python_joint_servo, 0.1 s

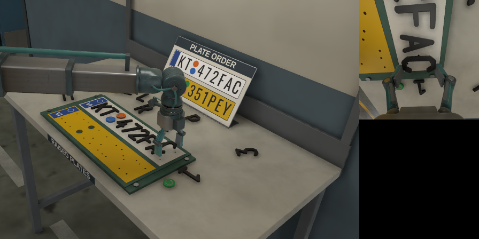R joints 38 89 154 153 0 -88 -126, 658 -467 36, 0 0 -100, 100 -2 0, 73. Torso joints 663. Camera -6 -1157 710, 61 60 -51, 73 -68 7
arm.servo_j([0.655, 1.546, 0.154, 0.153, 0.000, -1.544, -2.207])
arm.gripper.move(0.073)
torso.move(0.663)

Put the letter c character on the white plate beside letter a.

arm.servo_j([0.654, 1.544, 0.153, 0.152, -0.001, -1.544, -2.223])
arm.gripper.move(0.064)
